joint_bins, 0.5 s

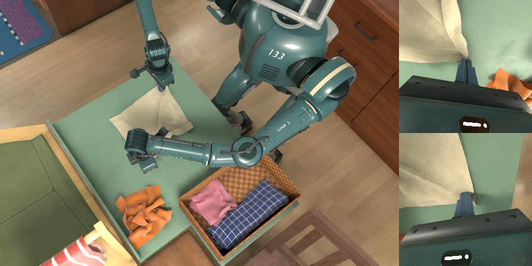R joints 105 54 -116 126 -90 71 69, 362 -196 14, 0 5 -100, 0 -100 -5, 0. L joints 81 2 -77 49 81 -94 -144, 563 9 21, -9 -6 -99, 16 98 -7, 2. Torso joints 247. Base. Camera 734 437 1212, -28 -31 -91, -79 61 4

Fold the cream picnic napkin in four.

129 135 127 137 125 129 131 0 128 128 128 128 128 128 128 0 128 128 128 128
